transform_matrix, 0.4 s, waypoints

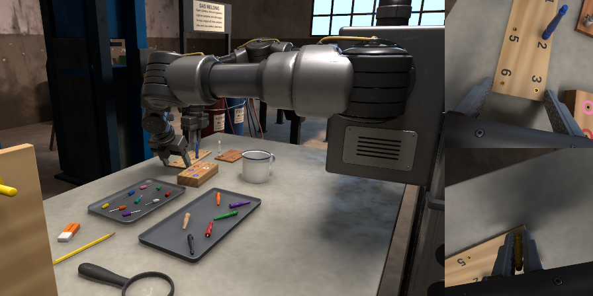R 663 -263 23, 0 0 -100, -18 -98 0, 11. L 632 -82 16, 2 -53 -85, -100 -4 0, 75. Base. Camera 55 825 397, 40 -87 -29, -91 -42 0
right matrix: 0.984 -0.179 0.001 0.663 -0.179 -0.984 -0.003 -0.263 0.001 0.003 -1.000 0.023; gripper: 0.011
left matrix: 0.032 -0.999 0.017 0.632 -0.846 -0.036 -0.533 -0.082 0.533 0.003 -0.846 0.016; gripper: 0.075
base: 0.000 0.000 0.000

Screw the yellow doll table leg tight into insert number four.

right matrix: 0.932 -0.362 -0.001 0.663 -0.362 -0.932 0.000 -0.263 -0.001 0.000 -1.000 0.023; gripper: 0.026
left matrix: 0.035 -0.999 0.016 0.632 -0.846 -0.038 -0.532 -0.082 0.532 0.005 -0.847 0.016; gripper: 0.070
